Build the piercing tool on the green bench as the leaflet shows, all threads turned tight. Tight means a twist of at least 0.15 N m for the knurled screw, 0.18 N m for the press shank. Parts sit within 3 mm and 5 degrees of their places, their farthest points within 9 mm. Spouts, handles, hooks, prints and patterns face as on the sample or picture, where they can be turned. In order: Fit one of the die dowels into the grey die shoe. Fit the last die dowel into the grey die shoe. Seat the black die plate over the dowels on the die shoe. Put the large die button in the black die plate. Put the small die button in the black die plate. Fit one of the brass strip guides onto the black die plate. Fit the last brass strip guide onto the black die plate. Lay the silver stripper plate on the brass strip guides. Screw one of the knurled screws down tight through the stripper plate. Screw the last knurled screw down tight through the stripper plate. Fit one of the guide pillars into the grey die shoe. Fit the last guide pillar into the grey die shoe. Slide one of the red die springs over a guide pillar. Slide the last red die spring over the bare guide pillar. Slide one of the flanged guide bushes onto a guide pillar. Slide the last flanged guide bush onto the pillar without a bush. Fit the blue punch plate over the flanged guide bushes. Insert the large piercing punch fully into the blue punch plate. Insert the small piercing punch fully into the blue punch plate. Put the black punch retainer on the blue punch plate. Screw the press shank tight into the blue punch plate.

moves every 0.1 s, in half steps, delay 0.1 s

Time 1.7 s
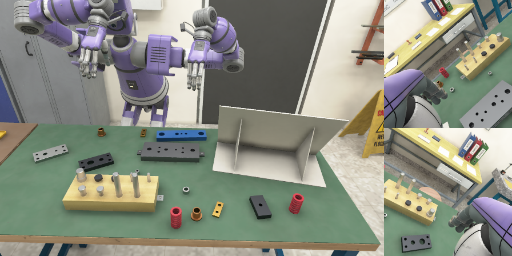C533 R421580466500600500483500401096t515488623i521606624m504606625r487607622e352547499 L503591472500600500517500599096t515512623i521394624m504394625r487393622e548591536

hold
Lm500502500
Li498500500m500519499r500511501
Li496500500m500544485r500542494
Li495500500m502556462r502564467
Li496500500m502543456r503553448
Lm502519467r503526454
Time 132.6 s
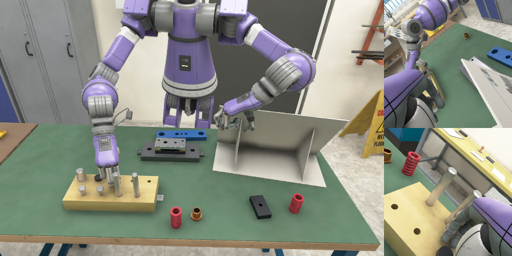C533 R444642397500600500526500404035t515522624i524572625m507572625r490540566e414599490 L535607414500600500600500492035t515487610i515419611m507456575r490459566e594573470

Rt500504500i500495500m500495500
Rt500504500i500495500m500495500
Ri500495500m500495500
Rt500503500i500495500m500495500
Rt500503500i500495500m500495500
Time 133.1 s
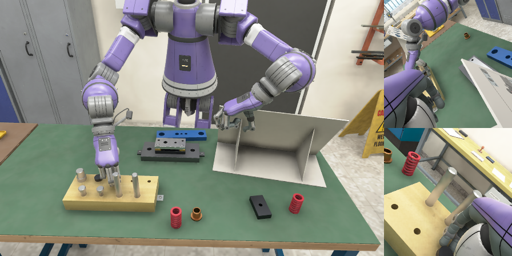C533 R444642397500600500526500404021t515528624i524563625m507564625r490540566e414599490 L535607414500600500600500492035t515487610i515419611m507456575r490459566e594573470

Rt500499500i500499500m499500500
Rt500504499i500498499m500499499r500500499
Rt501509497i499497498m500497498r500500497
Rt501512497i499495498m500495498
Rt501509498i499496499m500496499r500500497
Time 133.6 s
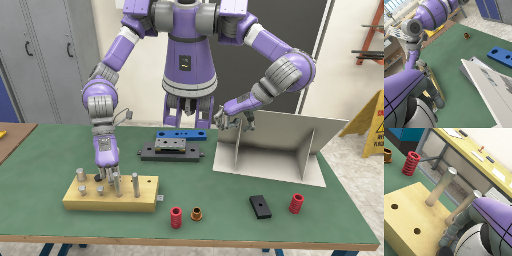C533 R444642397500600501526501404018t515529624i524562625m507562625r490540564e414599490 L535607414500600500600500492035t515487610i515419611m507456575r490459566e594573470

Ri499495499r500500497
hold
Rm499495498r500500497
hold
Rt501509498r500501497
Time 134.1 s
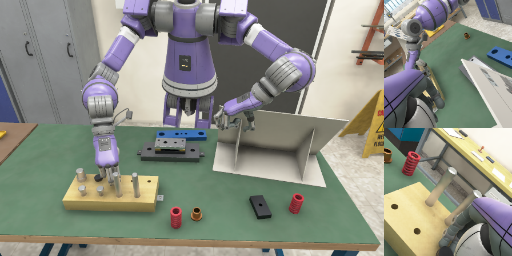C533 R444642397500600500526500404018t515529624i523562625m506561625r490540560e414599490 L535607414500600500600500492035t515487610i515419611m507456575r490459566e594573470

R500490500r500501497
R500472500t501510497
R500456500r500501498
R500450500
R505450506500494500500e484482495
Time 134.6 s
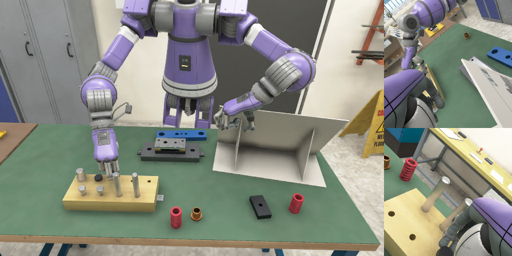C533 R444634397500600500526500404017t515529624i523562625m506561625r490542556e412597489 L535607414500600500600500492035t515487610i515419611m507456575r490459566e594573470

R518448518500482500500t500510498r500501499
R532456531500472500500
R544468542500466500500
R551476550500462500500
R552482554502460499500
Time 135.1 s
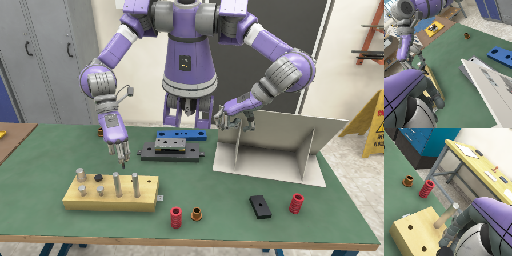C533 R453624406499600500550500413017t515529624i523562625m506562625r490543556e408595490 L535607414500600500600500492035t515487610i515419611m507456575r490459566e594573470

R555486555502460499500
R555490555502460499500
R555492555502462499500
R555494555502462499500
R555494555500462500500
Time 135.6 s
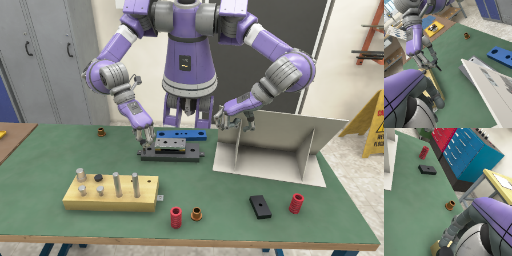C533 R467621420500600500577500436017t515529624i523562625m506562625r490543556e408596492 L535607414500600500600500492035t515487610i515419611m507456575r490459566e594573470

R555496555500462500500
R555498555502462499500
R554500553502462499500
R554502553502460499500
R554504553500462500500
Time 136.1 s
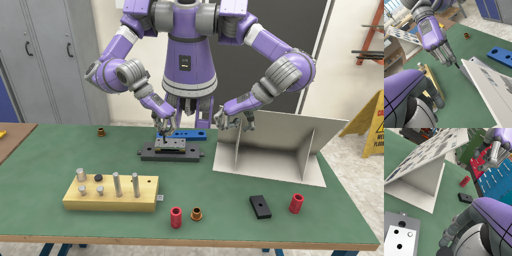C533 R484621437499600500596501471017t515529624i523562625m506562625r490543556e411598491 L535607414500600500600500492035t515487610i515419611m507456575r490459566e594573470

R554508553500462500500
R551512550502464499500
R542518542502468499500
R531526529500476500500
R514524515500486500500
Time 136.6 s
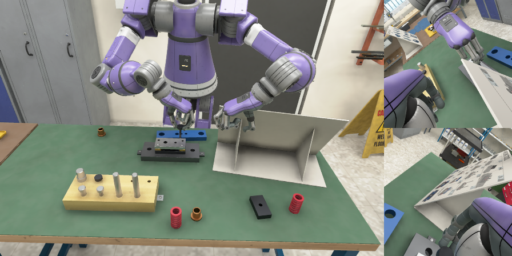C533 R494625447499600500600501497017t515529624i523562625m506562625r490543556e417600489 L535607414500600500600500492035t515487610i515419611m507456575r490459566e594573470

R505514506
hold
hold
R500498500
R500500500501500497500
R500504500
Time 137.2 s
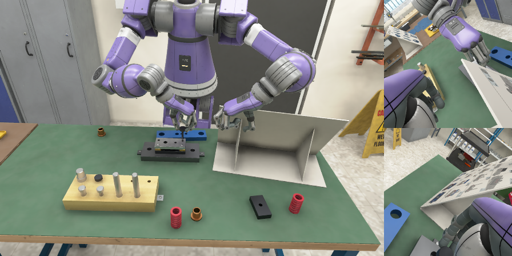C533 R495627448500600500600500500017t515529624i523562625m506562625r490543556e417601490 L535607414500600500600500492035t515487610i515419611m507456575r490459566e594573470

R500508500502500499500
R500508500
R501508502
R500510500
R500510500
